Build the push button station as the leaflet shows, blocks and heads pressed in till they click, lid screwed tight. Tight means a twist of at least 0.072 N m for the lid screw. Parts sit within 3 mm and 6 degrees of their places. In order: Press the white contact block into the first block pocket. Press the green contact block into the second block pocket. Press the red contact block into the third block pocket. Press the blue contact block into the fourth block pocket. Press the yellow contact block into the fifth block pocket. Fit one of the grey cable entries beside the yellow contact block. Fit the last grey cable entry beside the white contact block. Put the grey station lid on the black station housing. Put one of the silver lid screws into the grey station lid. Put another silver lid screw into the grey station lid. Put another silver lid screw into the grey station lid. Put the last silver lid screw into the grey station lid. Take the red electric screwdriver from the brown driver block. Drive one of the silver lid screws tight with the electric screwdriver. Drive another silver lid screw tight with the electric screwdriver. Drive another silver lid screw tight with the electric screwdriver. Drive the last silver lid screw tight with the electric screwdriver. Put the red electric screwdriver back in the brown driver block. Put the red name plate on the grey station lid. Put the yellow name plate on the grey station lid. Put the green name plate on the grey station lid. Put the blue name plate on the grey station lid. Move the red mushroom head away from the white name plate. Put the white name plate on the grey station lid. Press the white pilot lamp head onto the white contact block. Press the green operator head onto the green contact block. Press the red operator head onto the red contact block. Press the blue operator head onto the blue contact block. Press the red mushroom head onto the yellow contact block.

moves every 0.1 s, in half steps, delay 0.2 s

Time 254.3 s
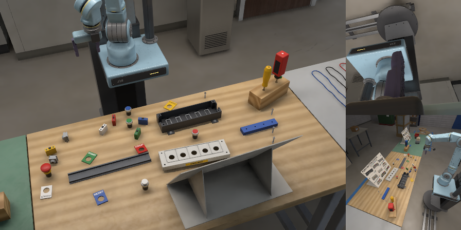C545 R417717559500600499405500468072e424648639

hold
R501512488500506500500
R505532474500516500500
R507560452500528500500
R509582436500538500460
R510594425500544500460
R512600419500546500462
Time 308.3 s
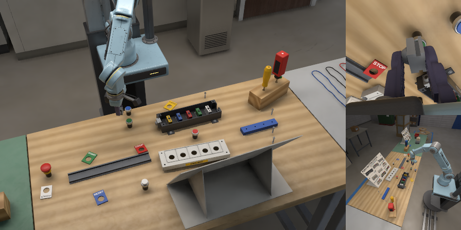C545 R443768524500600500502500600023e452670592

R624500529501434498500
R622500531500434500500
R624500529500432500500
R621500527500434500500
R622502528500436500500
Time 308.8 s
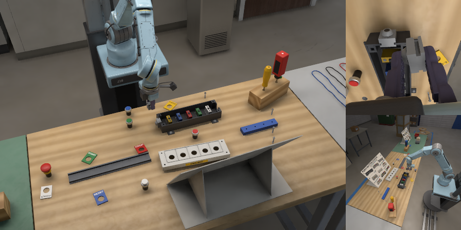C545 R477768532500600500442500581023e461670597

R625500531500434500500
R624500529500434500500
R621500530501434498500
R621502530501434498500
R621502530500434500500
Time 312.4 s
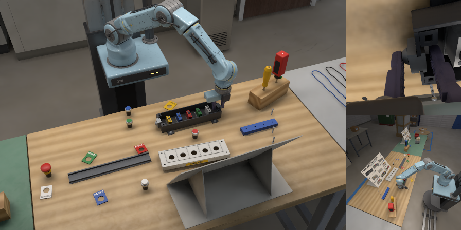C545 R545785549501600499405501467029e489694594

R488446476498518499500
R478458456497534498512
R469478438496548499500
R459494418494562498500
R453500401494576495500
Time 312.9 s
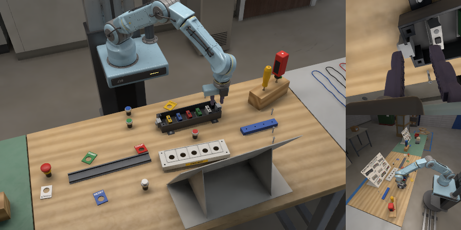C545 R540773540501600497400501491039e486690594

R447500391493582492500
R445500387493584492500
R444502389495586491500
R446502390493584490500
R449500395493578490500
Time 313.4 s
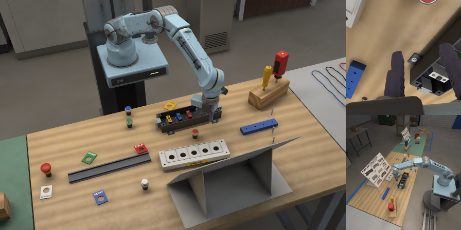C545 R526773511503599490422508562041e484700583

R455500410496568489500
R464508429495554491500
R471520445496542492500
R484528465496526495500
R492530481498512499500
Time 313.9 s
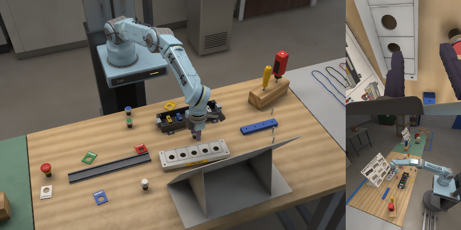C545 R515775489504599484472516594041e479716571

R499522494
R500514500
R500504500
R502500501
hold
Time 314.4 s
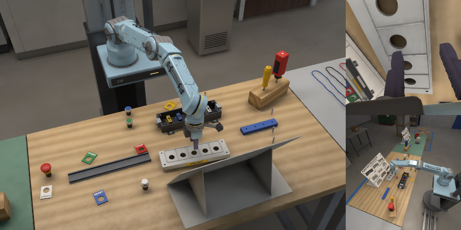C545 R514780486504599483477517596041e479720569

hold
hold
R494514495
R488528493
R491532495
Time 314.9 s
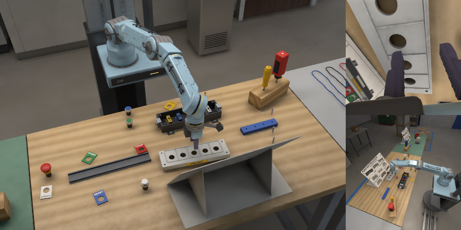C545 R514781486504598483477517596041e478720569

R497526500501502498500
R497518508506502499500
R493508515510500503500
R494502521515500504500
R495502524515500504500
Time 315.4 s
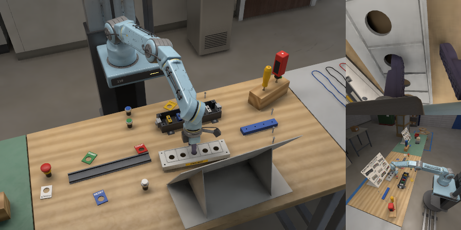C545 R512787487503599487477513597041e478723568

R494504521515500504500
R498502519513500503500
R497502510509500502500
R498502506504500501460
hold
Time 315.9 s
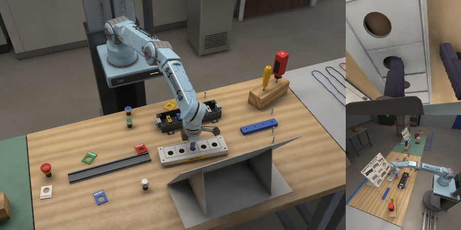C545 R511788492500600499477501597041e477725566

hold
hold
hold
hold
R500496500
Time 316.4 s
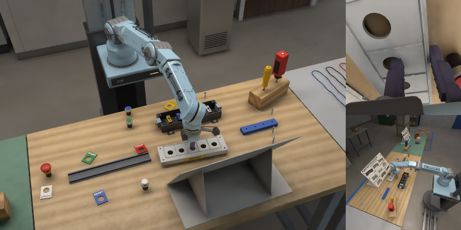C545 R510788492500600500477500597028e477725566

R500474500500498500500
R500448503500492500500
R501428508500472500500
R503426512500452500500
R504450518500436500500
R504480521500424500500
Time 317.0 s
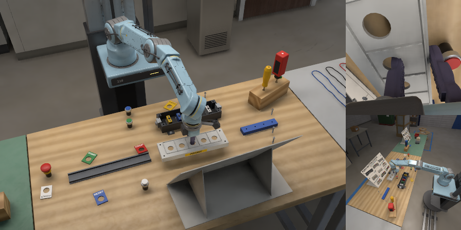C545 R511776494500600500462500593028e476718568

R506494522500416500500
R505496524500410500500
R506498525500408500500
R506500525500406500500
R506500525500406500500
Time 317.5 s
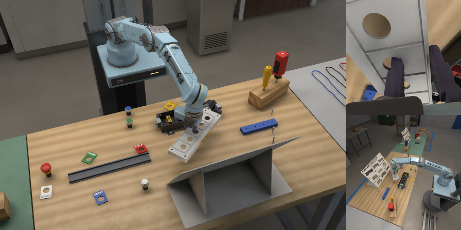C545 R512771499500600500408500540028e475708572

R505498526500408500500
R506498525500408500500
R505498524500408500500
R505500524500408500500
R506498525500410500500
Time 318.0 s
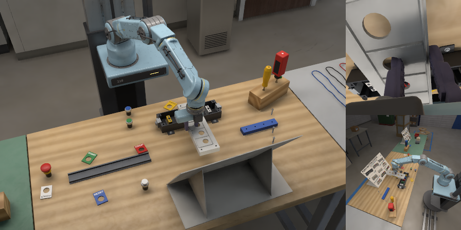C545 R514771506500600500412500453028e472700574

R506498525500408500500
R505500524500408500500e477484497
R505498524500412500500
R503498522500416500500
R504500518500432500500
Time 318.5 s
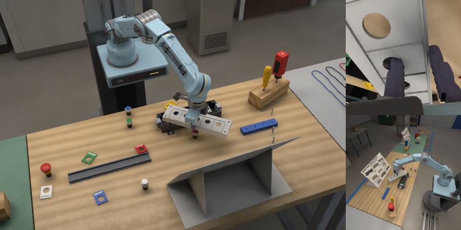C545 R515771513500600500479500402028e467695575

R503500512501450498500
R503506510501468498500
R501514506500482500500
R500512503500492500500
R500506500500496500500
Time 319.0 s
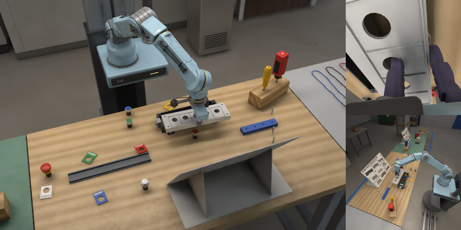C545 R516772517500600500530500404028e464694574

hold
R500500500
hold
hold
R491500521
R484502543
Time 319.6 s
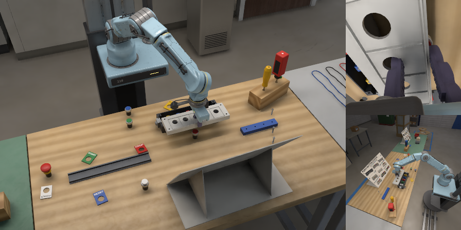C545 R516774517500600500532500405028e464694574

R479500557
R479502557
R481502551
R485504539
R491510521500502500500
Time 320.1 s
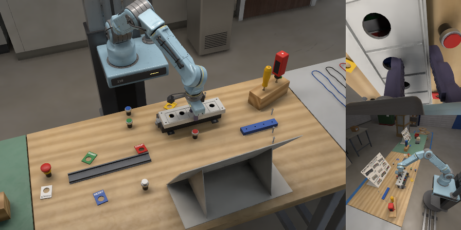C545 R512775528500600499532499405028e460685579

R497516508
R499518502
R500516500
R500510500
hold
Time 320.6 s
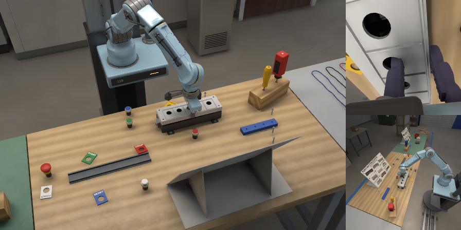C545 R510778533501600499532499405028e459683581

hold
R500504500502500501515
R500504500502500501506
R500502500500500500500
hold
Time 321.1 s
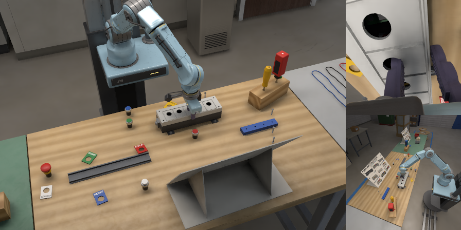C545 R510779533500600500532500405039e460684581

hold
hold
R500498500
R499496502
R500486503
R500470503
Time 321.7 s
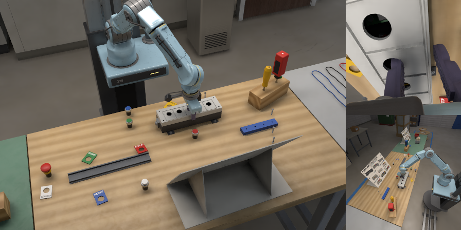C545 R510779534500600500532499405034e460683581

R504464511499500502500
R511470526499500504500
R521482549498500506500
R528492569498498509500
R535498585496498512488
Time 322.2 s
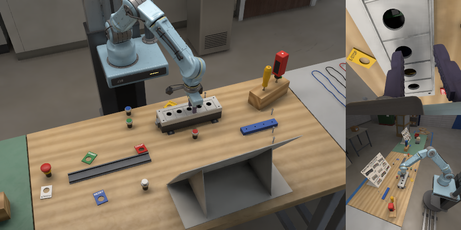C545 R511772538498600499532499405034e460680585

R541500597496500512500
R541500597496500512500
R534500584496498512500
R528510569498498509500
R521524551500500507500
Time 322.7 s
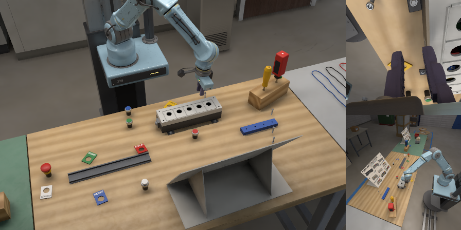C545 R522771564487599495533499406022e471674600

R514534534499500504500
R508532516
R501522506
R500512500
R500506500
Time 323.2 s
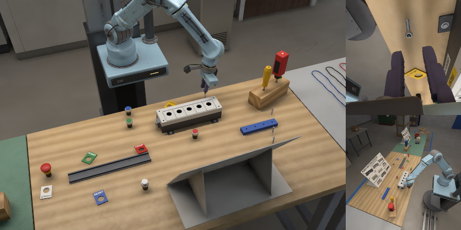C545 R526778572484598494533500406022e476676602

hold
hold
hold
R510512500
R519524502
R516524499
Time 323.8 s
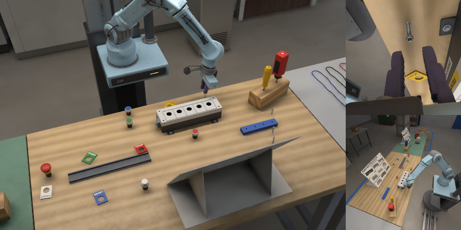C545 R526779572484599494533500406022e478677601

R507516498
R501508496
R501506498500500500478
R501502498
hold
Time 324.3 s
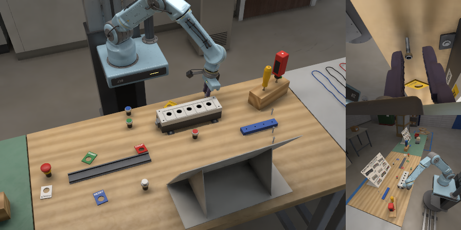C545 R529784572484599494533500406022e481680600

hold
hold
hold
R498496499
R498474499
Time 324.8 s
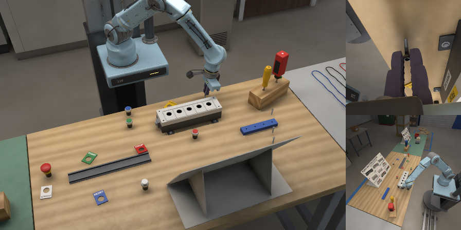C545 R529784572484599494533500406008e481680600

R495446496
R480416487
R462400474
R438412455
R416438438502502501500
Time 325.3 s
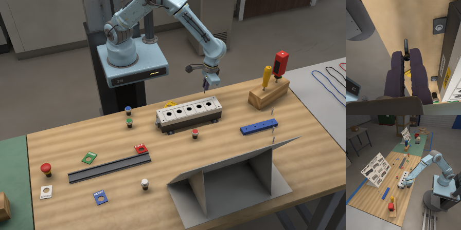C545 R526770570484599494533500406008e472672603

R402470427
R397488424
R394498424
R396500425
R404500431
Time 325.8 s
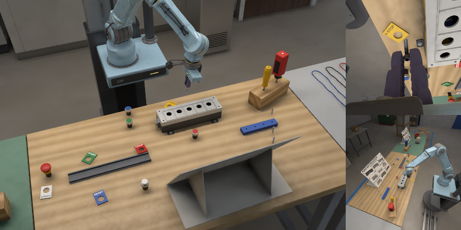C545 R501759552484599495532500405008e456666600

R421502442
R440512454
R456524466499502502500
R476530482
R491530495500500500500
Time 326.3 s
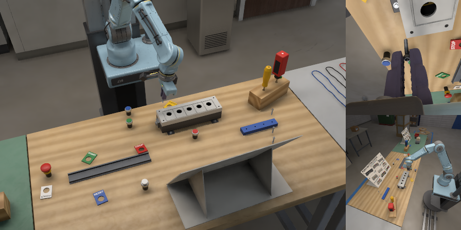C545 R479760536484599495532500405008e447667594

R498522499
R500510500
hold
hold
hold
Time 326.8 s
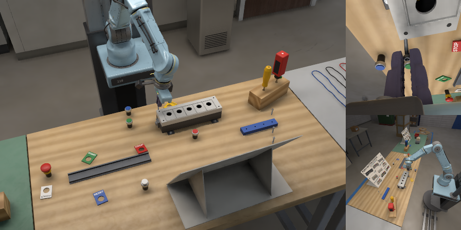C545 R477766534483598495532500405008e448669592

R498504499504500498500
R494506498508500493500
R497508498506500495500
R501508498
R506508499
R503508500
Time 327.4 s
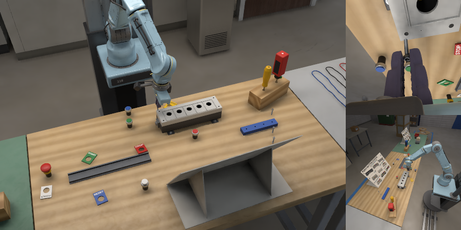C545 R476767534486599498532503405008e446670590

R500508500
R500510500
hold
hold
R500500500
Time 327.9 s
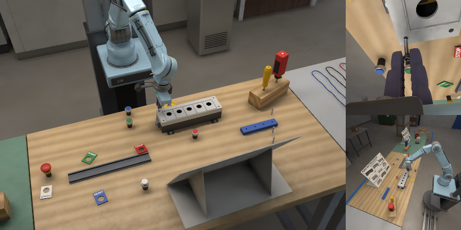C545 R477768534486599498532503405008e447670590

R499494502
hold
R497496500
R498500499
R500502500
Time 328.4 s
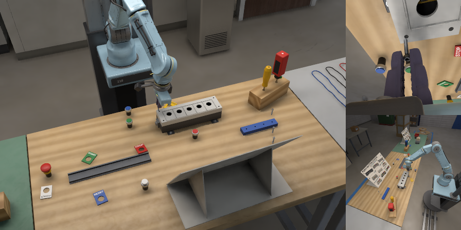C545 R477767534486599498532503405008e446670590

R500504500
R500506500
R500508500
R500508500
R500510500
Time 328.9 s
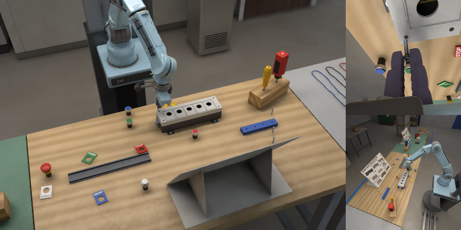C545 R476768534486599498532503405008e446670590

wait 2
R500500500
R500494500500500503500
R504494501499500514500
R507496500495500526500
R507502500497500520500
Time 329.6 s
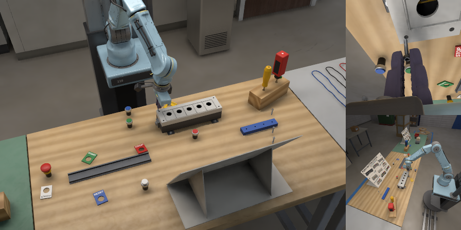C545 R476767534484599498532503405008e448670590

hold
R498504499
R500506500
R500508500
R500508500
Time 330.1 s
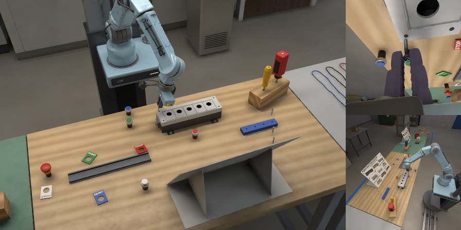C545 R478768534473596497531506405008e453672590

R500508500
R500508500500500500500
hold
hold
R500500500
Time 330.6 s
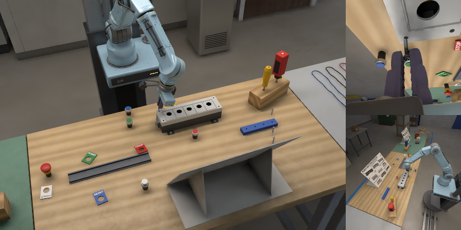C545 R478768534473596496531505405008e453672590

R500492500
hold
R497498500
hold
R500502500
R502504501
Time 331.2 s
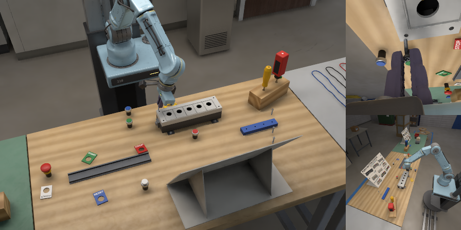C545 R477767534473596497531505405008e453672591

R500508500
R500508500
R500508500
R500510500
hold
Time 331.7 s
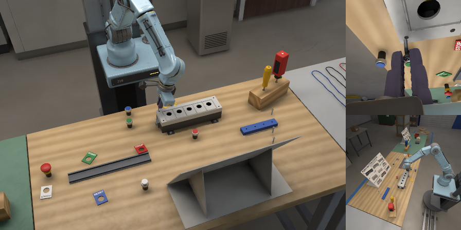C545 R477768534473596496531505405008e453672590

hold
R500500500
R500494500
R497492500
R497496500
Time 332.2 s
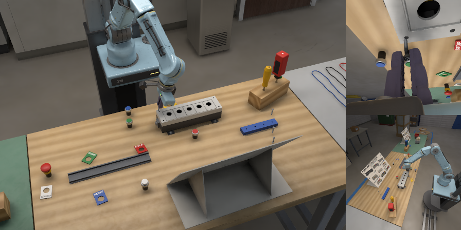C545 R477768534473596497531505405008e453672591

R500502500
hold
R500504500
R500506500
R500508500
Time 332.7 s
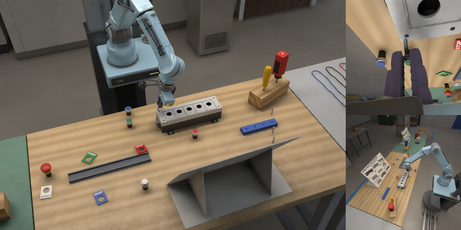C545 R477768534473596497531505405008e453672591

R500508500
R500510500
hold
hold
R500500500
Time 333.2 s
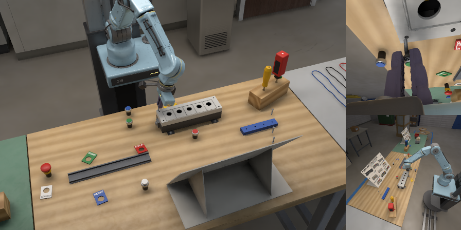C545 R477768534473596496531505405008e453672590

R500492500500500497500
R500490500495500486500
R503494500493502477500
R503498500495502481500
R503502500
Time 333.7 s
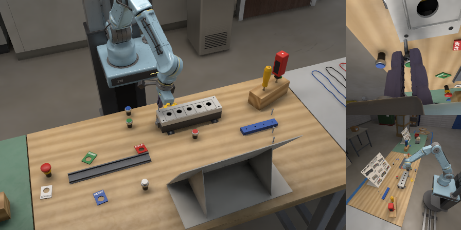C545 R478767534482598493531499405008e449669592

R500502500
hold
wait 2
R500502500
R500504500
R500506500
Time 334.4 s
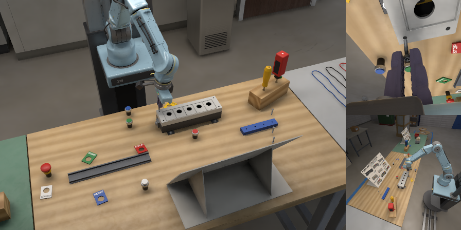C545 R478767534485599493531498405008e448669592

R502506501
R502508501
R500508500
hold
R500502500
